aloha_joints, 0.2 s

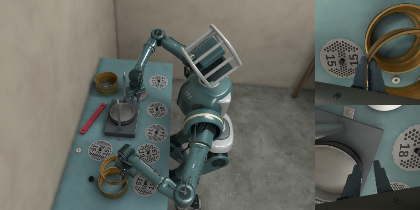R joints 101 40 -110 114 -88 74 -47, 405 -142 112, 0 0 -100, -87 -50 0, 23. L joints 44 73 -45 115 79 -96 96, 387 364 115, 0 1 -100, 87 -50 0, 5. Torso joints 325. Base. Camera 265 1007 1353, 0 -67 -74, -100 -6 5
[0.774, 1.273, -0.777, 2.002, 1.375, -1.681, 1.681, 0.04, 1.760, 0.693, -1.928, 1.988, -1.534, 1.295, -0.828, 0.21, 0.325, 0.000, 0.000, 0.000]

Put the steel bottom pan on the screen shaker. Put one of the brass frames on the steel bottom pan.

[0.801, 1.182, -0.787, 2.124, 1.359, -1.755, 1.861, 0.00, 1.804, 0.871, -1.935, 2.077, -1.529, 1.337, -0.918, 0.21, 0.325, 0.000, 0.000, 0.000]
